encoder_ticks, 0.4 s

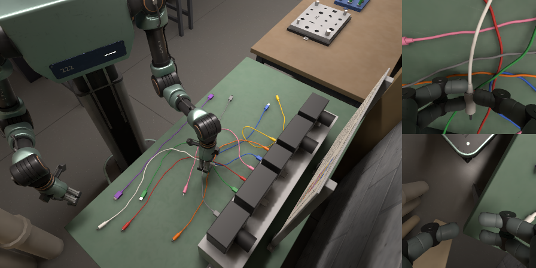R joints -14 15 125 15 -110 -41, 331 -280 88, 0 0 -100, 64 76 0, 21, tips 0 -20 130, 12 18 130, -12 19 131. L joints 6 -2 100 -2 -104 -57, 458 229 59, 5 0 -100, -55 83 -3, 5, tips 0 13 128, 12 -9 130, -12 -10 131. Torso joints 798. Base. Camera 860 -30 954, -50 28 -82, 51 86 -2
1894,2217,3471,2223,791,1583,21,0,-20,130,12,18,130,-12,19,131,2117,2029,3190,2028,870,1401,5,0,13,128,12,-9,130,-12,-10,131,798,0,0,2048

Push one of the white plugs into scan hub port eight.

1893,2217,3472,2223,791,1584,21,0,-20,130,12,19,130,-12,19,131,2312,1980,2896,1989,973,1228,0,0,0,120,12,1,123,-12,3,123,798,0,0,2048
